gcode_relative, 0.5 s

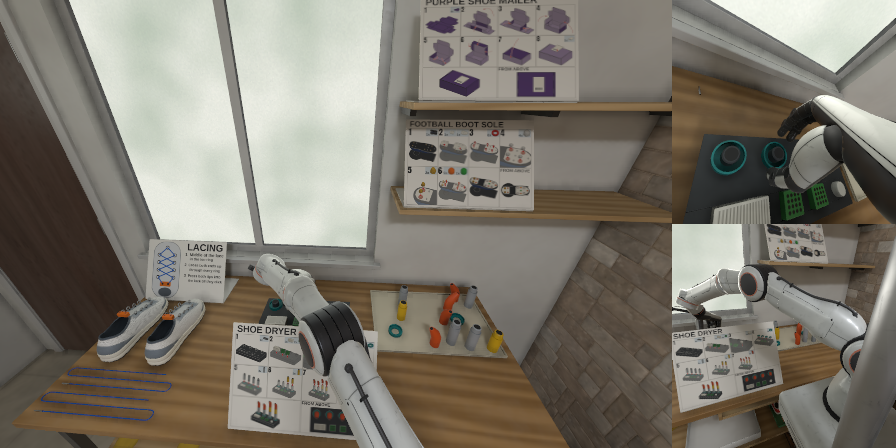R 782 389 100, 1 1 -100, 88 -48 0, 66, tips 22 22 177, 34 109 178, 8 111 178, -14 60 83, -31 58 75. Base. Camera 34 166 853, 88 7 -46, 8 -100 0

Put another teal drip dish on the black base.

G91 G1 X-13.6 Y-107.8 Z42.6 A0.0 B0.3 C-10.5 S66.9
M100 (thumb) -1.1 1.2 0.0
M100 (middle) 0.0 -2.3 0.1
M100 (ring) 0.2 -1.0 8.2
M100 (little) 0.4 -1.4 6.1
